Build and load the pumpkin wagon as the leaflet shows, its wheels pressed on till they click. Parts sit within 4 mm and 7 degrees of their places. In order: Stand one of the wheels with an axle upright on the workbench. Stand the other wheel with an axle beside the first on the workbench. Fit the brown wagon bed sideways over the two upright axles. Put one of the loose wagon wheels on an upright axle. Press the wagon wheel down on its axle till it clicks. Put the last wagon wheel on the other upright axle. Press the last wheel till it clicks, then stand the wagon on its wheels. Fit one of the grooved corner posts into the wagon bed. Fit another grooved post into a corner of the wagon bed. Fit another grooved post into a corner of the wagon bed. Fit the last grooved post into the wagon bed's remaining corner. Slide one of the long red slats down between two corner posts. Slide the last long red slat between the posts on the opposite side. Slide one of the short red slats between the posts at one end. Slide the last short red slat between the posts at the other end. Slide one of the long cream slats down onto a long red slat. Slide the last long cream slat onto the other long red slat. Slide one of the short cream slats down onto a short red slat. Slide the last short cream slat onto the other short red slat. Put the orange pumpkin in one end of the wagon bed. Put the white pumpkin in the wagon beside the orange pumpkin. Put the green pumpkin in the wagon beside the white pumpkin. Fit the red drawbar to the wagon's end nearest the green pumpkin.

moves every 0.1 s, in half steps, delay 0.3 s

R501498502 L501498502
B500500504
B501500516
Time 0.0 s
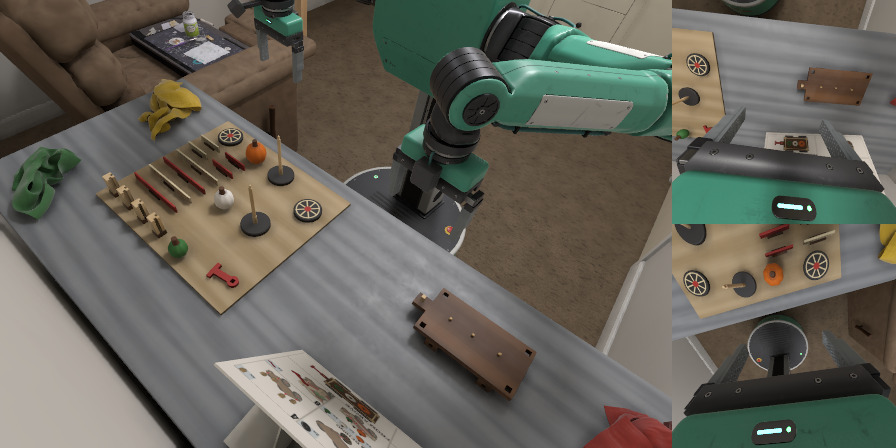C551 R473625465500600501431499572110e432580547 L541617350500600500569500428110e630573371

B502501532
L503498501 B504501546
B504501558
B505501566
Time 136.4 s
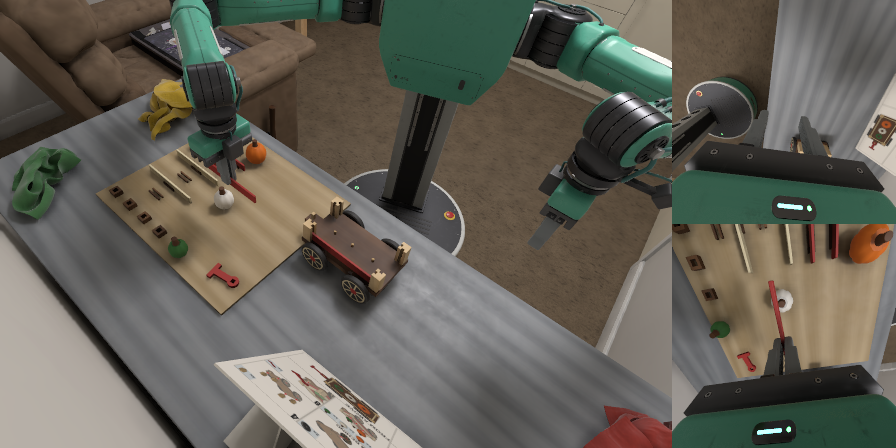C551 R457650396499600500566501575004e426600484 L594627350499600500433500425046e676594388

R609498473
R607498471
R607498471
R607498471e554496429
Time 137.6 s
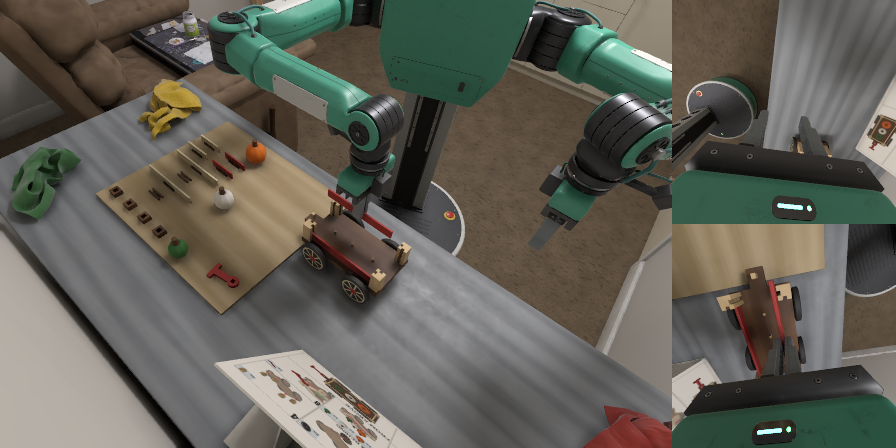C551 R521650378499600500566501575004e455599445 L595627349499600500433500425046e676594388

hold
hold
hold
hold
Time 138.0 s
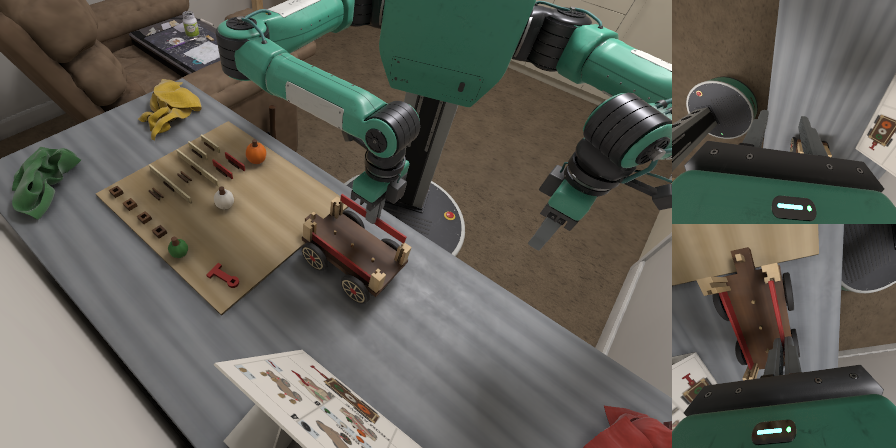C551 R525652376499600499566501575004e460600442 L595627349499600500433500425046e676594388

R498500504
R496500505
hold
hold
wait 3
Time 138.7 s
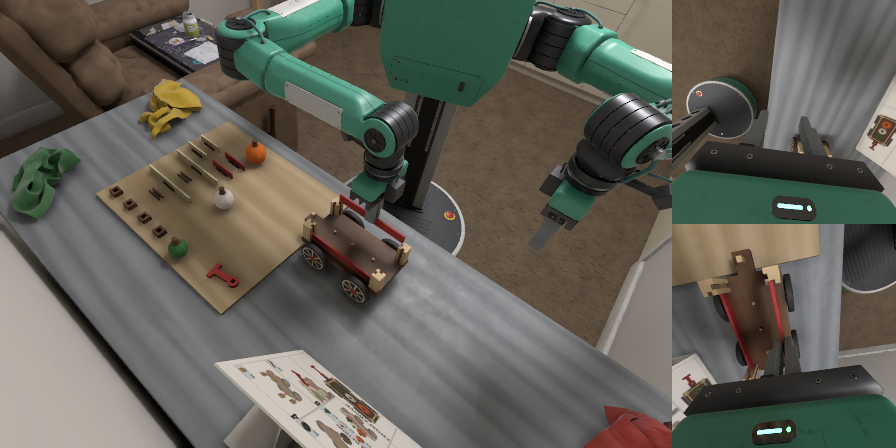C551 R525652377499600499566501575004e459600442 L595627349499600500433500425046e676594388

hold
R498506501
R498514501500502500500
R499514503
R499508503
R499504503
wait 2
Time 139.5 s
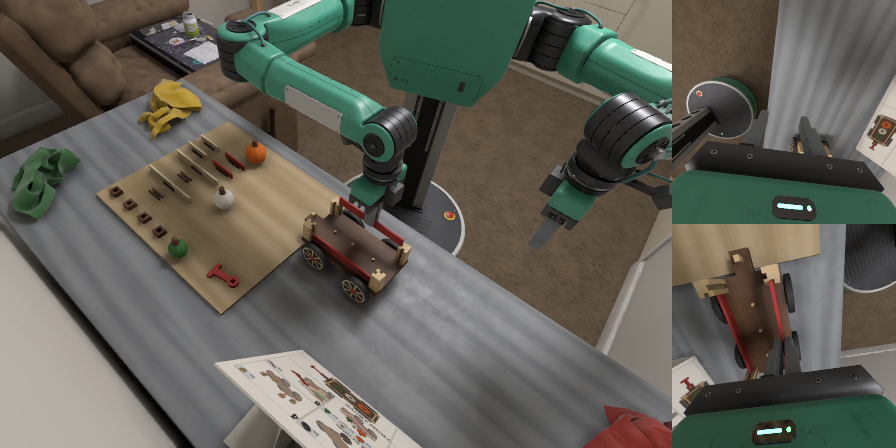C551 R525655376499600500566501575004e459601442 L595627349499600500433500425046e676594388

hold
R499518503
R498540501
R498548501
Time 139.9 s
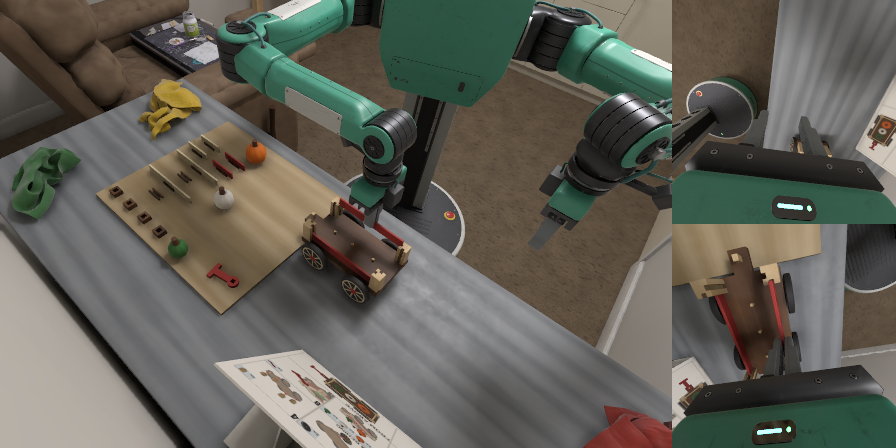C551 R525655376499600500566501575004e459602442 L595627349499600500433500425046e676594388

R498538501
R499520503
hold
R499500503
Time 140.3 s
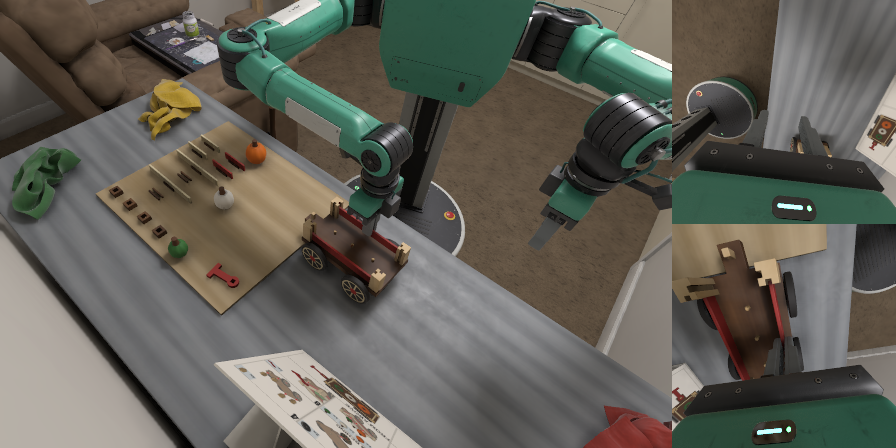C551 R525664376499600500566501575004e459606442 L595627349499600500433500425046e676594388

hold
R499500503500500500510
hold
hold
hold
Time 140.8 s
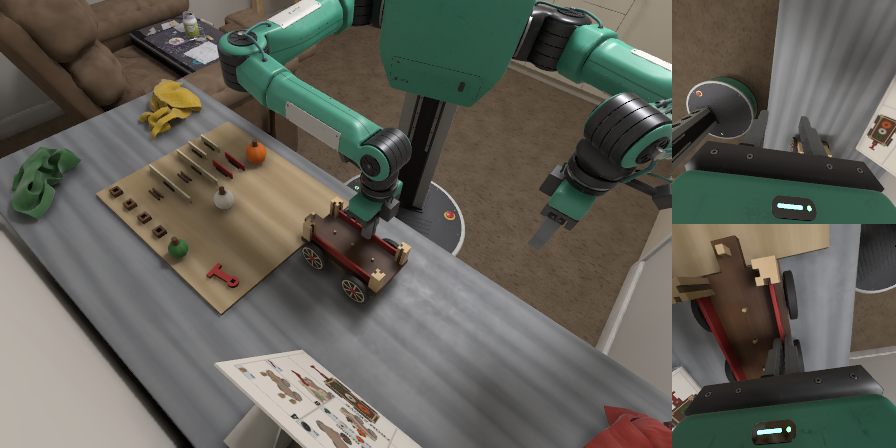C551 R525665376499600499566501575004e459607442 L595627349499600500433500425046e676594388

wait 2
R499468503
R494442506500500500506
R474434519
R449448535
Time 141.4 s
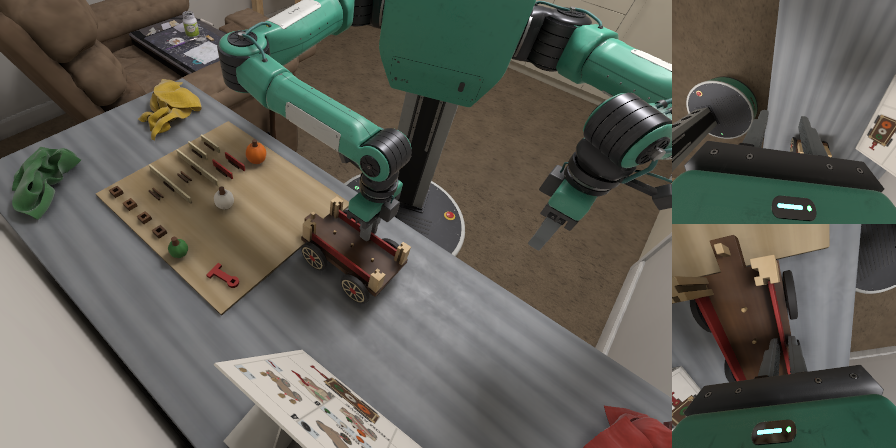C551 R525665376499600500566501575014e459606442 L595627349499600500433500425046e676594388

R426470551
R409488559
R404498562
R407500563
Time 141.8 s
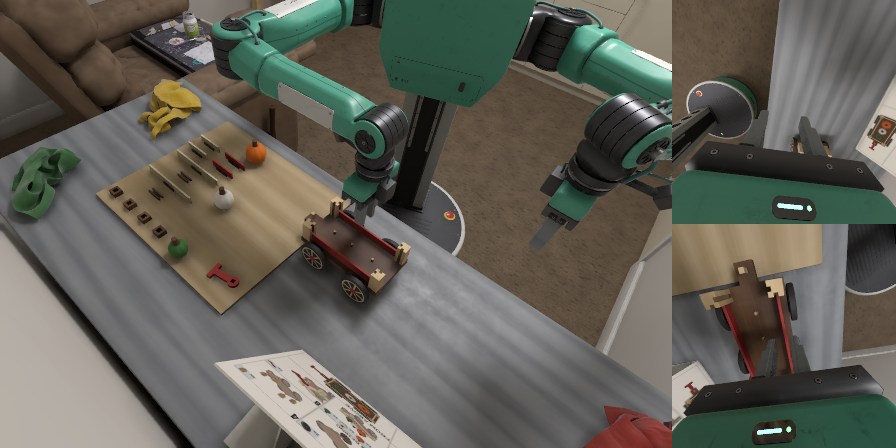C551 R518653381499600499566501575020e451601449 L595627349499600500433499425046e676594388

R407498563e437496584
R407498563
R407498563
R407500563
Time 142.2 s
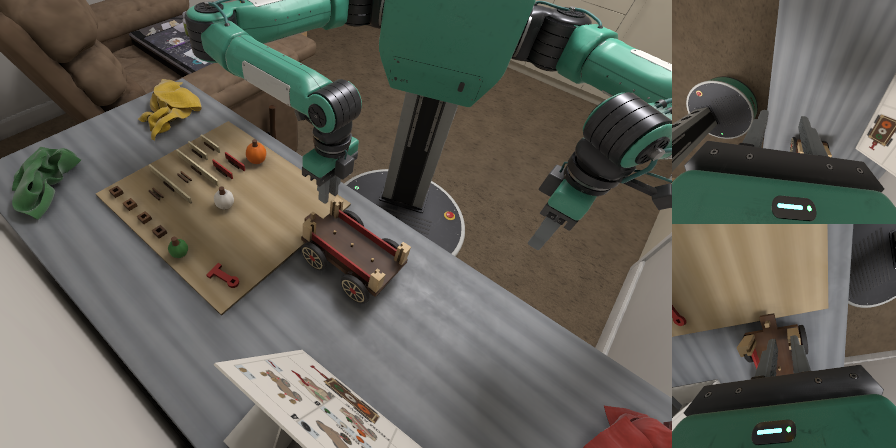C551 R501652392500600499566501575020e439601462 L594627350499600500433500425046e676594388

R409498562500498500500
R409498562
R409498562
R407500563
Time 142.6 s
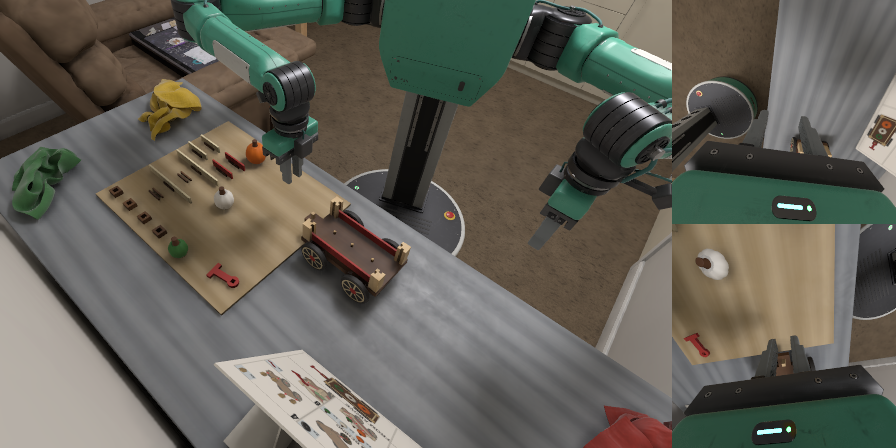C551 R478652407500600499566501575020e425602487 L594627350499600500433500425046e676594388

R407500563e484494589
R409500562
R410508560
R415522557
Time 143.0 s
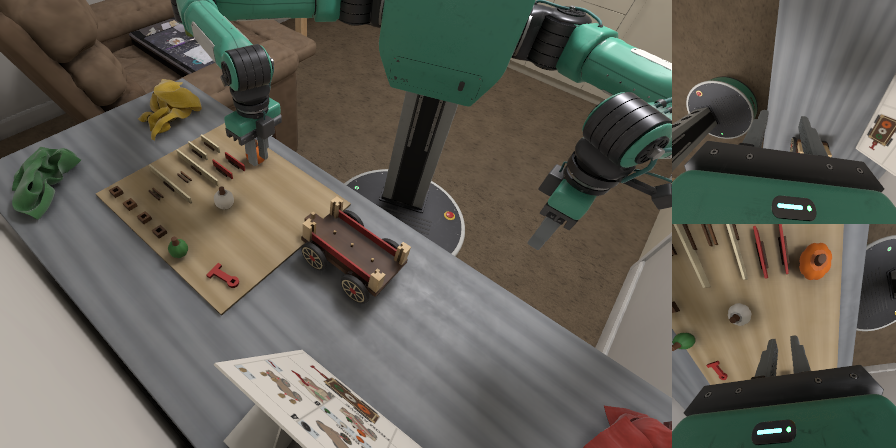C551 R459653420500600499565500576020e420602507 L594627350499600500433500425046e676594388

R437550543
R462574527
R484572513
R495552503
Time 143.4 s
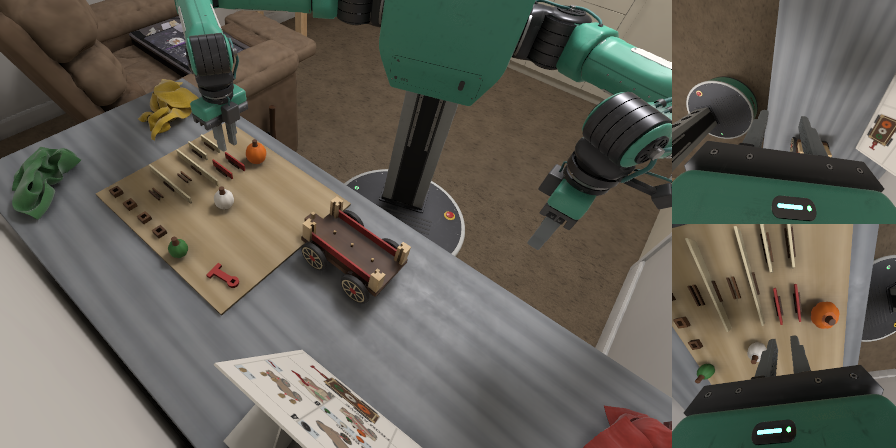C551 R440656432500600499566500575020e419603524 L594627350499600500433500425046e676594388

R501526502
hold
hold
hold
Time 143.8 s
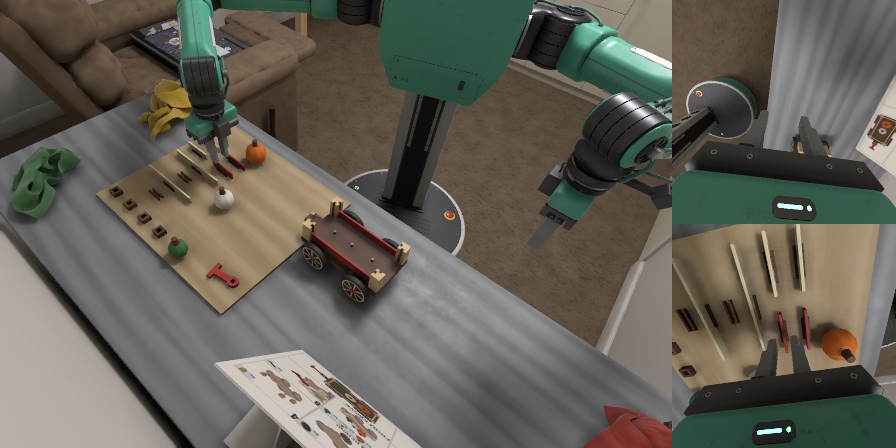C551 R437670434500600500565500576020e419606525 L594627350499600500433500425046e676594388

hold
hold
R504498500
hold
R503498498
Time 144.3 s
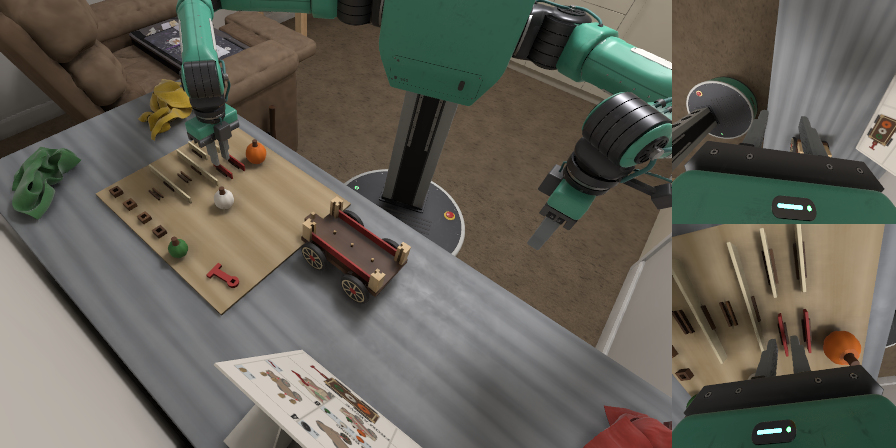C551 R437670435500600500566500576020e419606526 L594627350499600500433500425046e676594388

hold
hold
hold
R501512502
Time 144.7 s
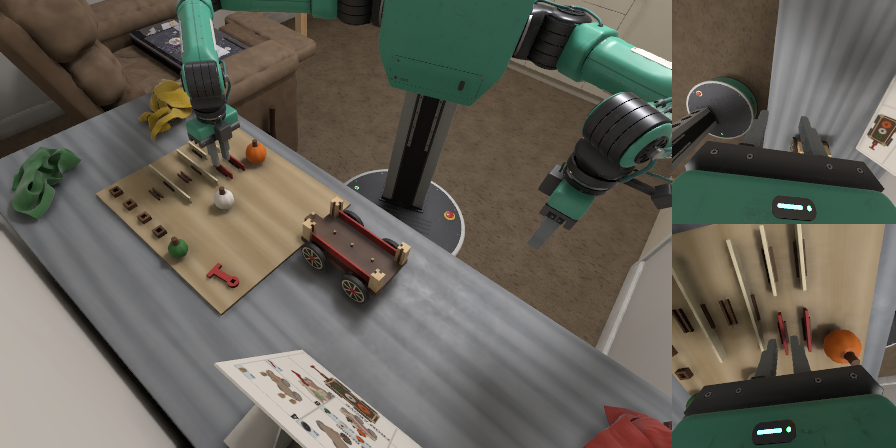C551 R437670434500600500566500576020e419606525 L594627350499600500433500425046e676594388

R501526502
R500532500
R500528500
R502516499
R503504501
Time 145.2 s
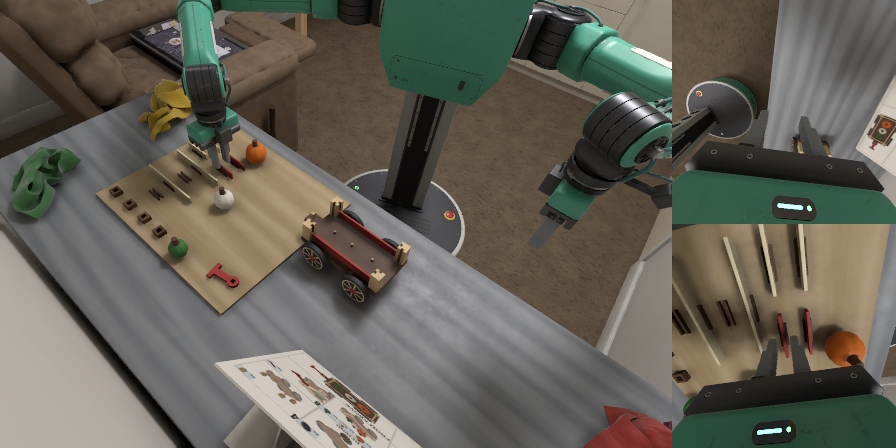C551 R437674434500600500566500576020e419607524 L594627350499600500433500425046e676594388

hold
R502498503500500500480
R501498502
hold
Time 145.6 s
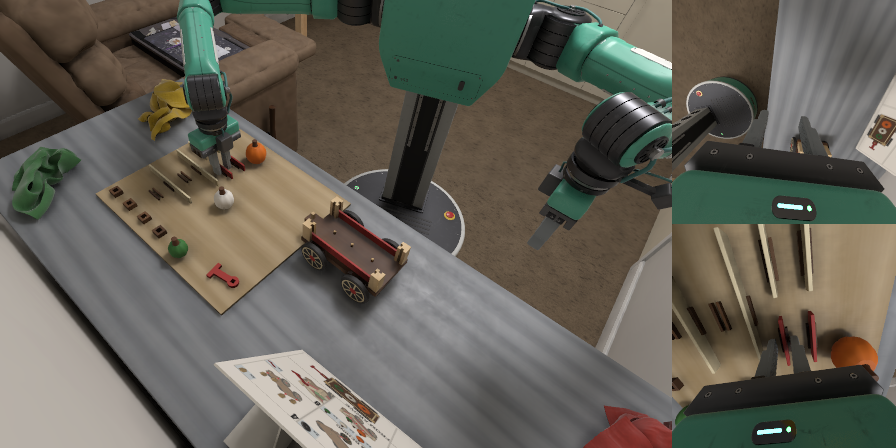C551 R437677434500600500566500576020e419608524 L594627350499600500433500425046e676594388

hold
hold
hold
R501474502
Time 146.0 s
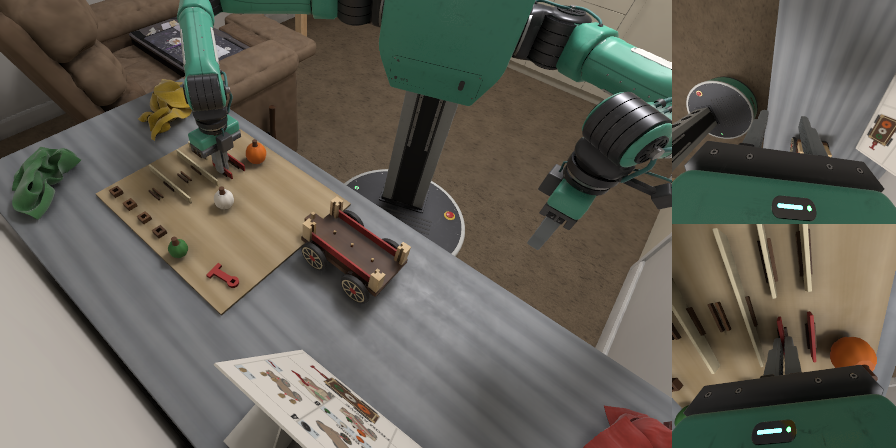C551 R437677434500600500566500576004e419608524 L594627350499600500433500425046e676594388

R501446502
R501416502e498476501
R506398498500498500500
R524400482500490500500
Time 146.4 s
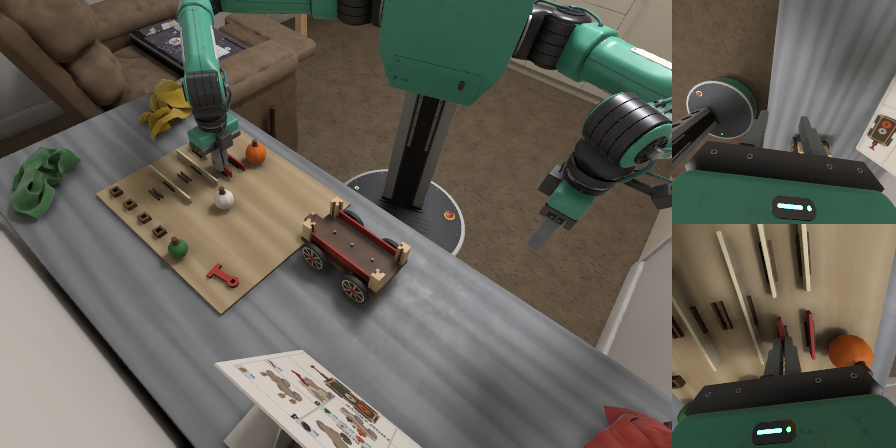C551 R437672434500600500566500576004e419607525 L594627350499600500433500425046e675594388

R546418465501480502500
R569452448503470501500
R581482438502464499500
R585496433500462500500e513494403
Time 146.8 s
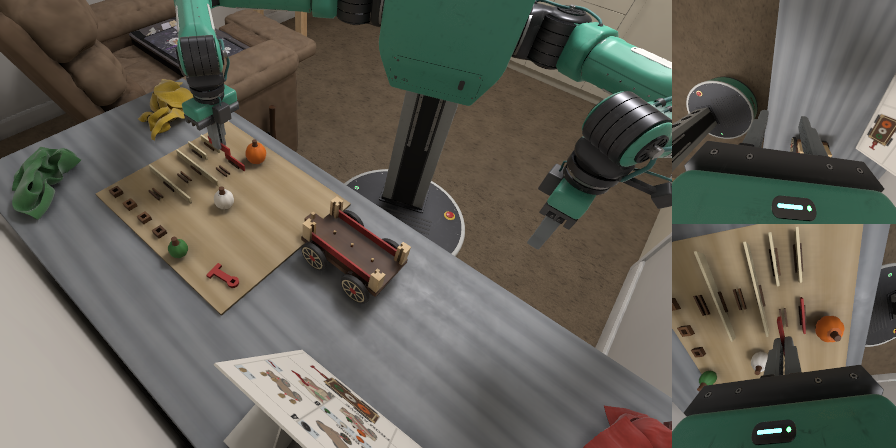C551 R442653430500600499560501580004e419602520 L594627350499600500433500425046e676594388

R585498433498460501500
R586496435498460501500
R586498435500462500500
R585500436500462500500
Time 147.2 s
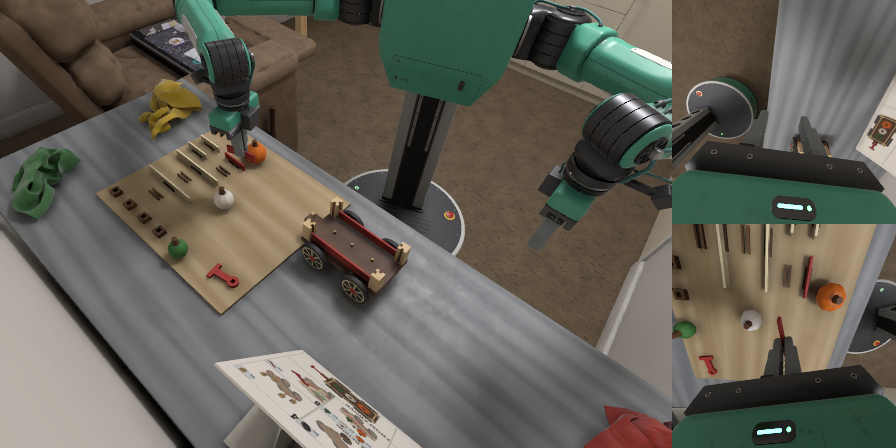C551 R456650418500600501539500592004e420601506 L594627349499600500433500425046e675594388

R585500436499462498500
R585498436499462498500e546494406
R585496433500462500500
R585496433498462501500
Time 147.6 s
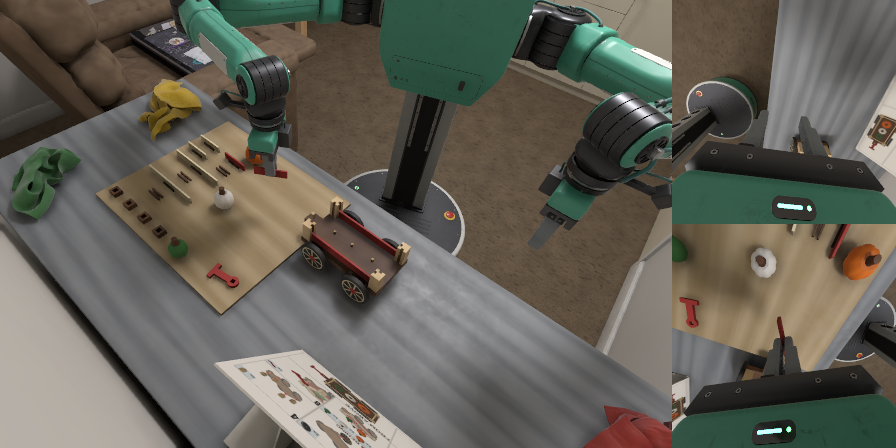C551 R477651402500600501508499600004e428601480 L594627349499600500433500425046e676594388

R585498436498462501500
R583498437497462499500
R584498434499460498500
R584498434500460500500
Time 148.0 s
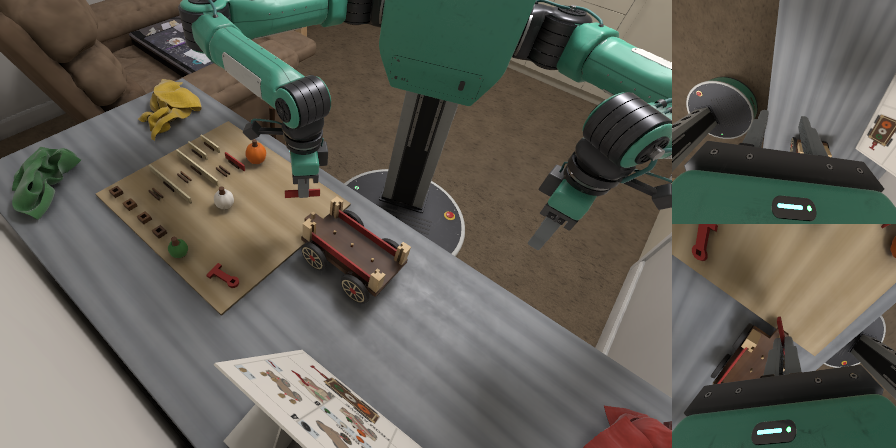C551 R492650389499600501484499599004e436600466 L594627349499600500433500425046e676594388

R584498434498462501500
R584498434498462501500
R582498435497462499500
R581498438497462499500
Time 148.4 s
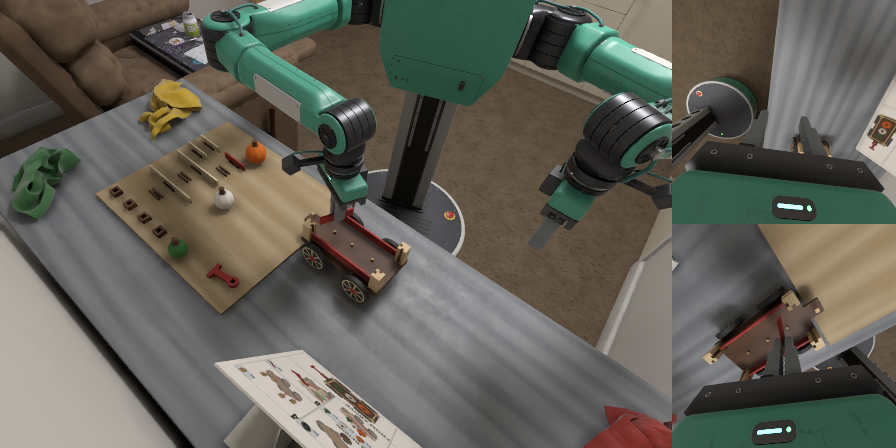C551 R512650372499600501453499588004e455600445 L594627349499600500433500425046e676594388

R576500441497464499500
R559506455498474501500
R537510469498482501500
R515506486
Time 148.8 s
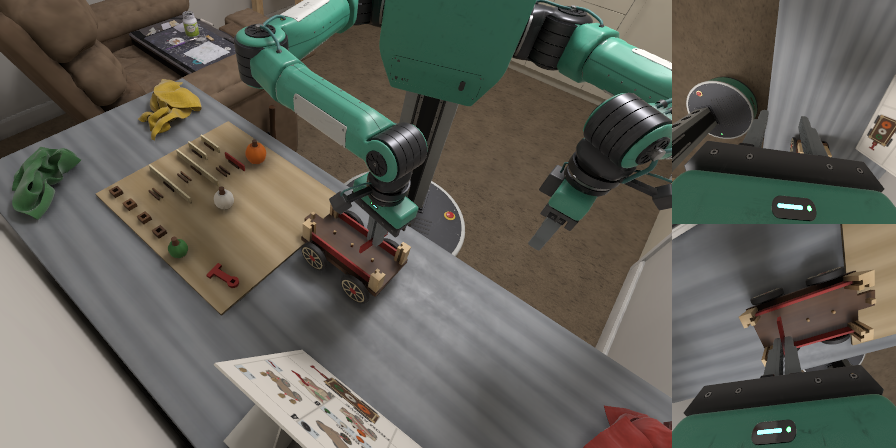C551 R530651359499600501431499572004e474600433 L595627349499600500433500425046e676594388

hold
R498498504
hold
hold
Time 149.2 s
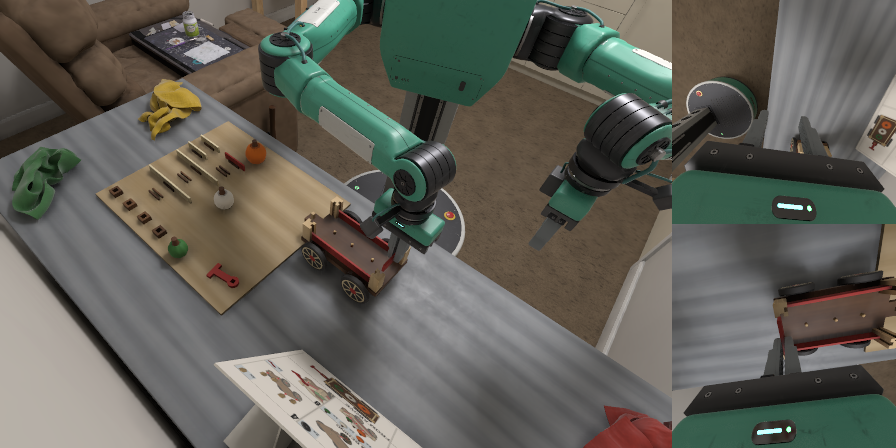C551 R535652354499600500425499566004e481600430 L595627349499600500433500425046e676594388

hold
R498498504
hold
R498498504
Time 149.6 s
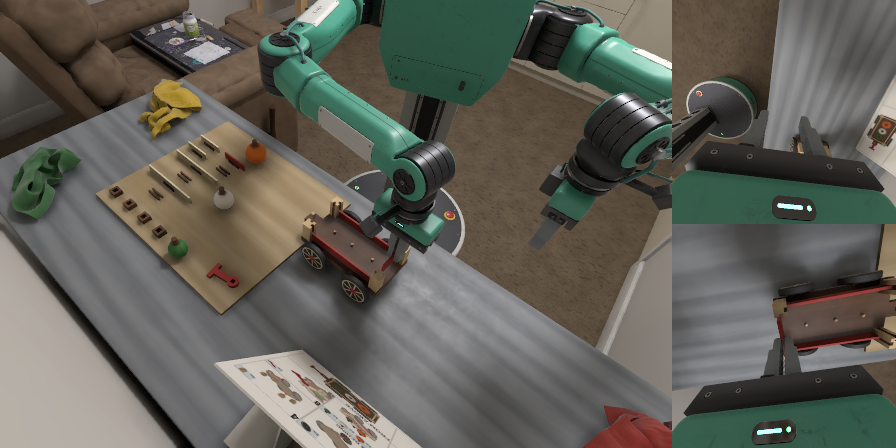C551 R535652354499600500425499566004e481600430 L595627349499600500433500425046e676594388

hold
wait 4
R498504504
R496510505501500497500
R496512505
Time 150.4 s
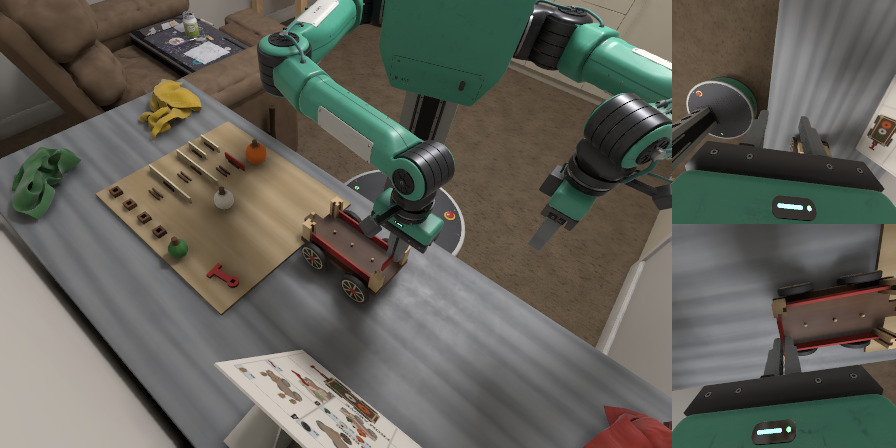C551 R534652354499600500425499566004e481600430 L595627349499600500433500425046e676594388

R498508504
R499504503
hold
hold
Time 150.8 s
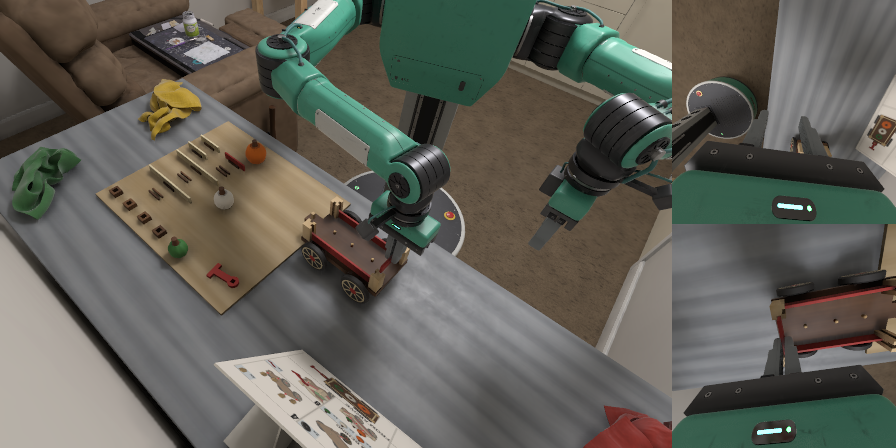C551 R534655355500600500425500566004e480602430 L594627349499600500433500425046e676594388

hold
R499520503
R499540503
R499546503
R498538501
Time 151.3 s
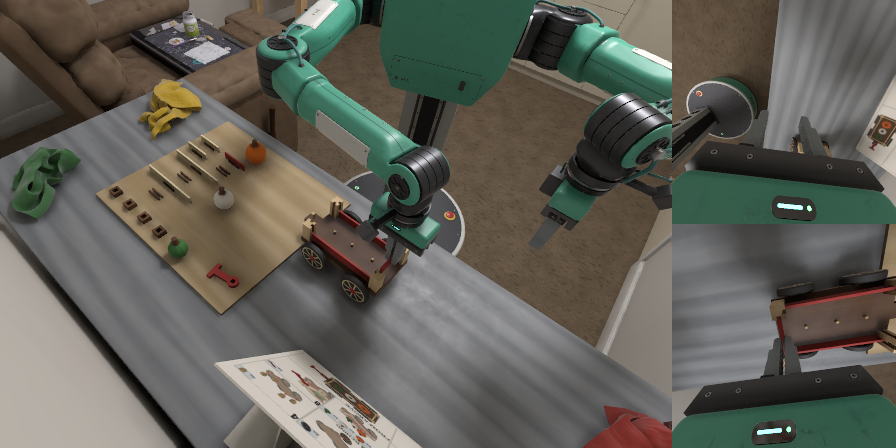C551 R534655355500600500425500566004e480603430 L595627349499600500433500425046e676594388

R498522504
R498506504
R499498503
hold
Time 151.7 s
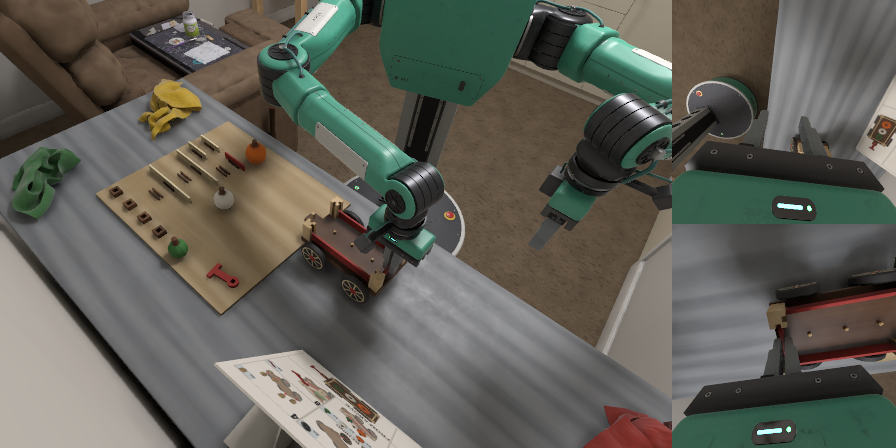C551 R534665355500600501425499566004e480607430 L595627349499600500433500425046e676594388

R499498503500500500510
hold
hold
hold
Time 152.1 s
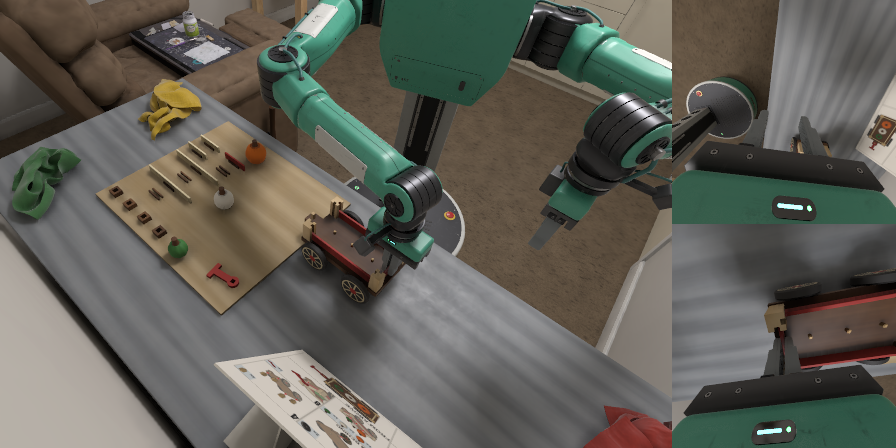C551 R534665355500600501425499566004e480607430 L595627349499600500433500425046e676594388

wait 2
R499468503
R494440506498502501506
R477434524498510501500
R456450545500520500500
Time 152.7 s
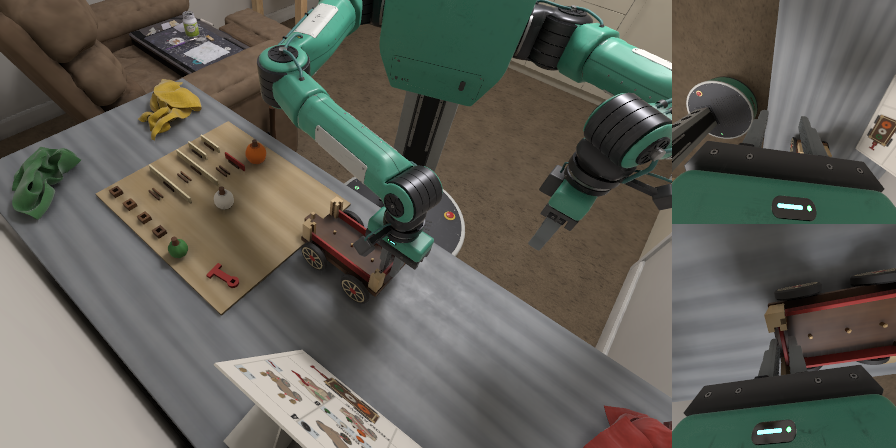C551 R534665355500600501425499566014e480606430 L595627349499600500433500425046e676594388

R435472561502530499500
R424490571502536499500
R422500574502538499500
R423500576500538500500
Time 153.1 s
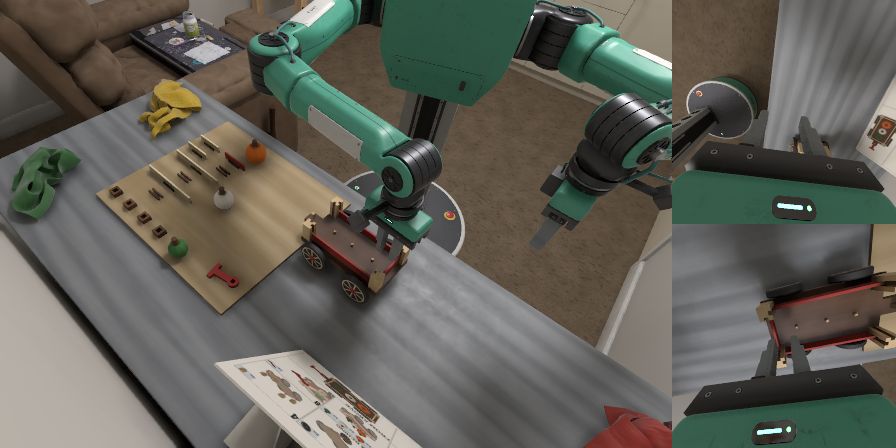C551 R530653359499600500430500572020e473601433 L595627349499600500433499425046e676594388

R424500578500538500500
R421502577502540499500
R421502577502540499500
R421502577502538499500e436498577
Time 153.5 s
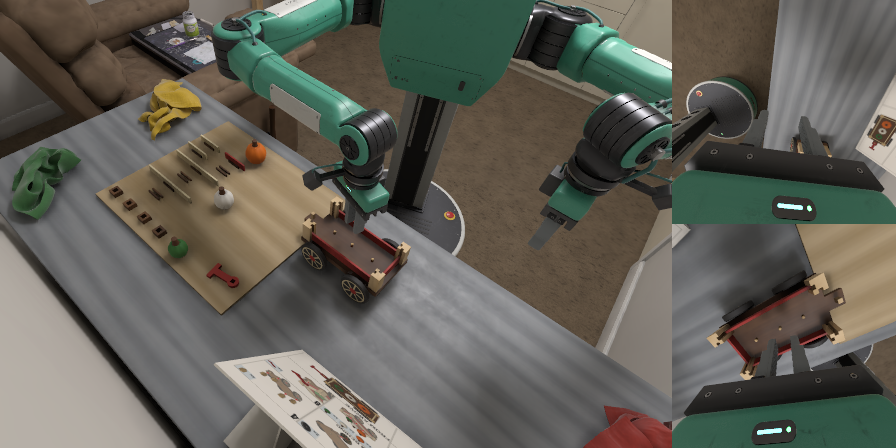C551 R512652376499600499454500589020e451601449 L595627349499600500433500425046e676594388

R421500577502538499500
R422500574502538499500
R422500574500538500500
R423502576501538502500
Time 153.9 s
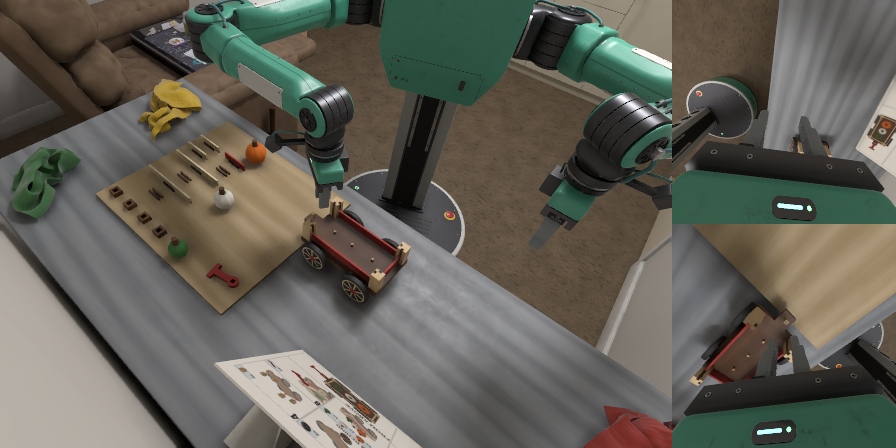C551 R496653392500600500481500598020e436601467 L594627350499600500433500425046e676594388

R423500576501538502500
R424500573502538499500
R424500573502538499500
R425500575500538500500e477498596
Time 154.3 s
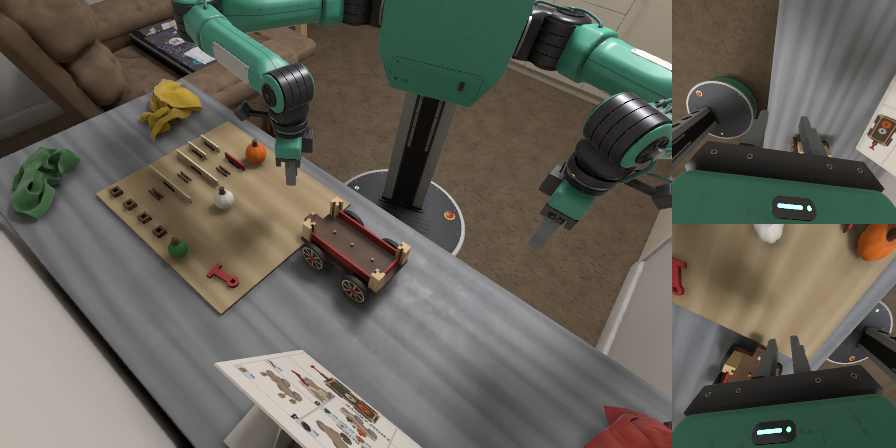C551 R479653407500600500510500600020e425602487 L594627350499600500433500425046e676594388

R425500575500538500500e482494600
R425500575500538500500
R424508573501538502500
R427518571501536502500
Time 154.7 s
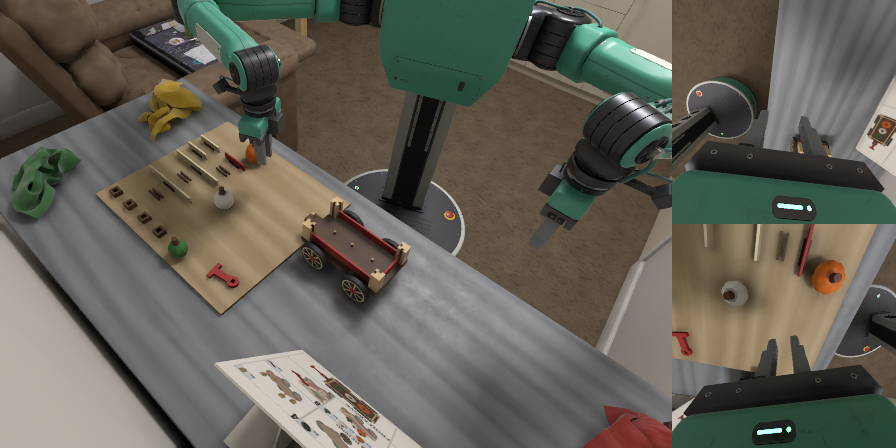C551 R463653423500600499537501593020e420602509 L594627350499600500433500425046e676594388

R442544557502530499500
R461568539502520499500
R481570519500510500500
R494552506
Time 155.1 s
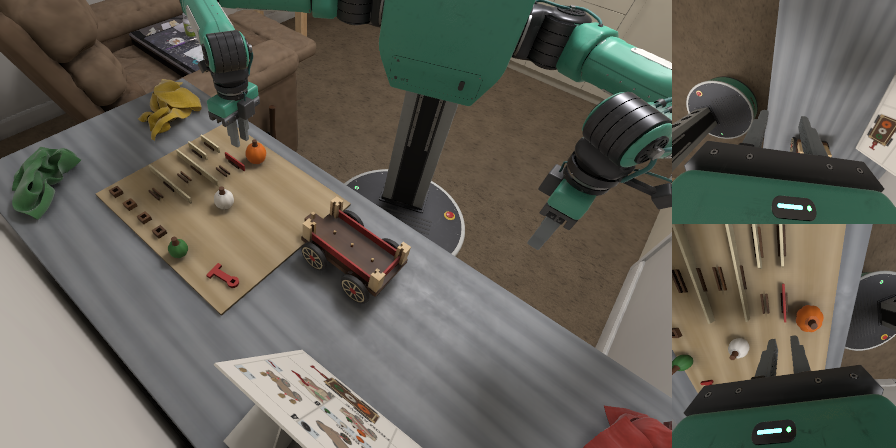C551 R447656438500600499560501580020e419603528 L594627350499600500433500425046e676594388

R501526502
hold
hold
hold
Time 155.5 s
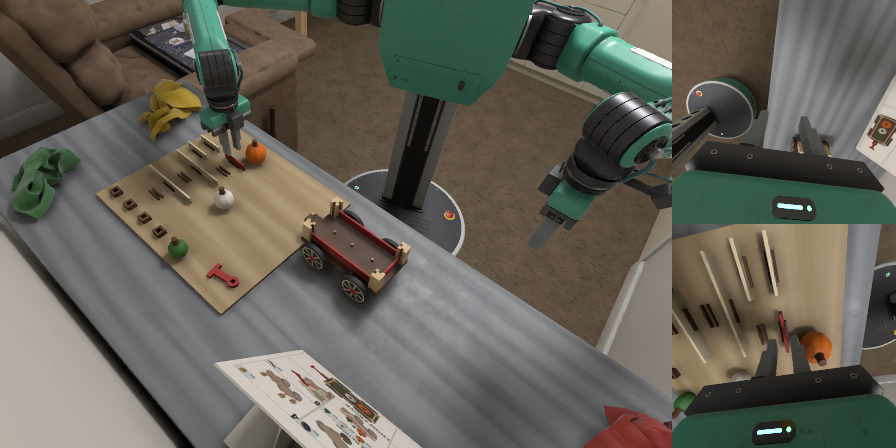C551 R443670442500600500566500575020e419606531 L594627350499600500433500425046e675594388

hold
hold
R503498501
R504498500
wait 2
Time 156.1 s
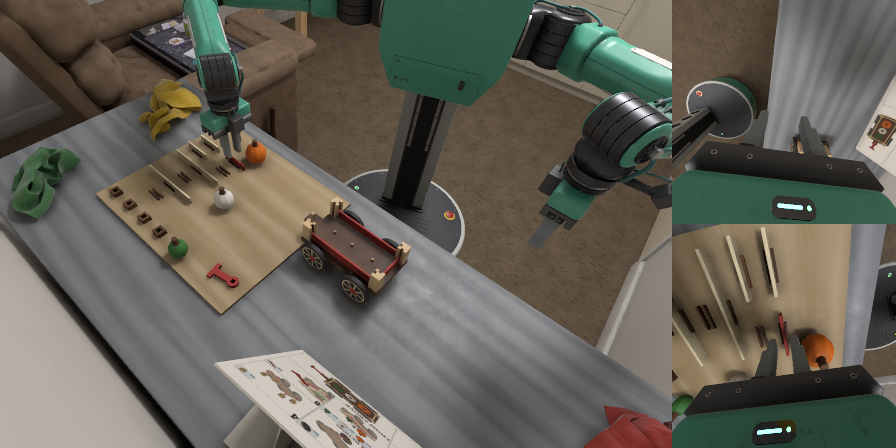C551 R443670442500600500566500576020e419606531 L594627350499600500433500425046e675594388

hold
R501514502
R503528501
R503532501
R503528501
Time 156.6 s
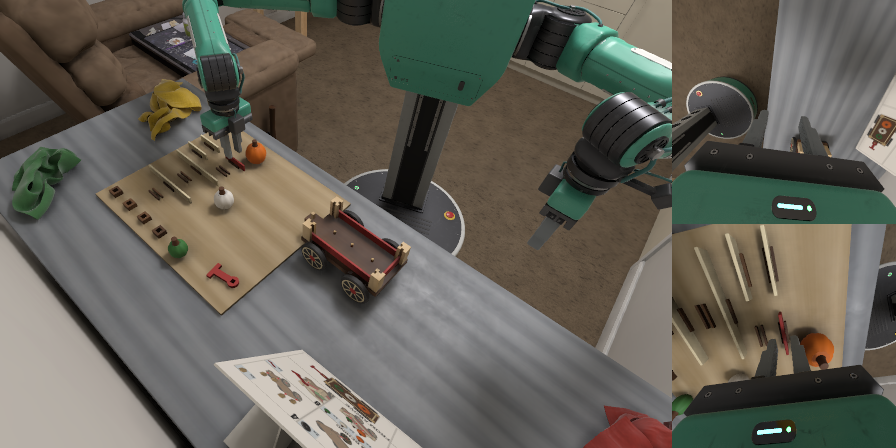C551 R444670441500600500566500576020e419606531 L594627350499600500433500425046e675594388

R501516502
R501504502
hold
R501498502500500500480
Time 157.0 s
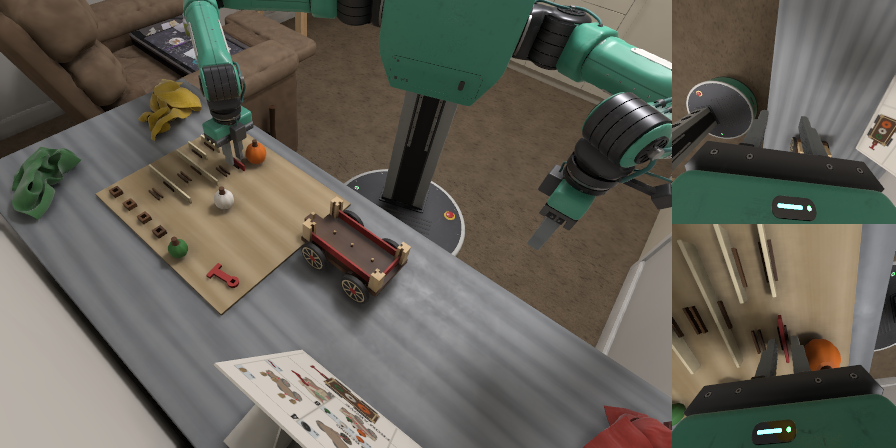C551 R444677441500600500565500576020e419607530 L594627350499600500433500425046e675594388

hold
hold
hold
hold
